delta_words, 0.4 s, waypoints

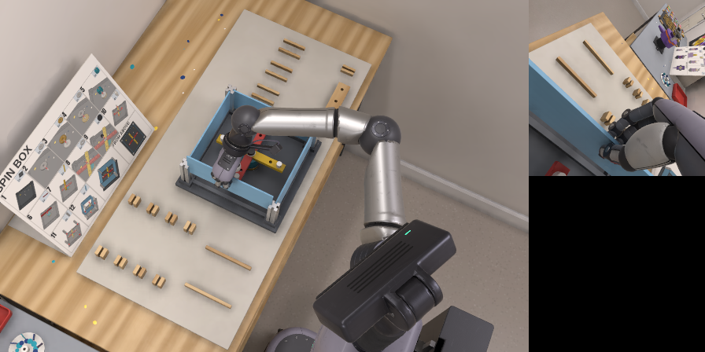R 1 1443 643, 4 99 16, -55 15 -82, 0, tips 12 33 105, 18 43 101, 3 46 106, -8 34 55. Base. Camera 1608, 6 91 41, 100 -6 0

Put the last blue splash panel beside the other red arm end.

R down 44 tipaway 0t500516494i499491495m500496497r501500500 B500500500
